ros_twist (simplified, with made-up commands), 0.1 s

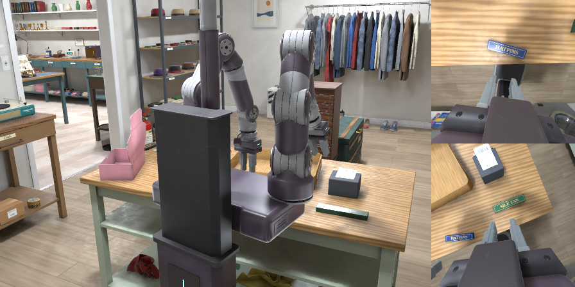R 396 -133 1047, 43 -11 -90, -3 -99 10, 30. L 306 117 956, 1 0 -100, -4 -100 0, 30. Base. Camera -920 -692 1514, 75 59 -30, 61 -79 -2

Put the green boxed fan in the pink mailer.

right_twist: {linear: {x: 0.000, y: 0.000, z: 0.000}, angular: {x: 0.00, y: 0.00, z: 0.00}}
right_gripper: {position: 0.030}
left_twist: {linear: {x: 0.000, y: 0.000, z: 0.000}, angular: {x: 0.00, y: 0.00, z: 0.00}}
left_gripper: {position: 0.030}
cmd_vel: {linear: {x: 0.040, y: -0.134}, angular: {z: -0.03}}
